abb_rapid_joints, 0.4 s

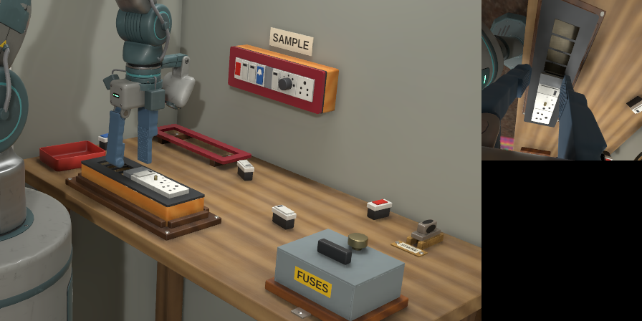R joints -39 20 129 -2 31 108, 347 256 84, 1 -1 -100, 92 40 0, 52. Torso joints 139. Camera -10 -1122 581, 35 88 -33, 93 -35 7
MoveAbsJ [-39.5,20.1,128.7,-1.7,31.1,107.5], vmax, fine, tool0;
g_MoveTo 51.6;
Set_torso [139.4];

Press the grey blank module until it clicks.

MoveAbsJ [-39.9,20.3,132.4,-0.9,27.1,107.2], vmax, fine, tool0;
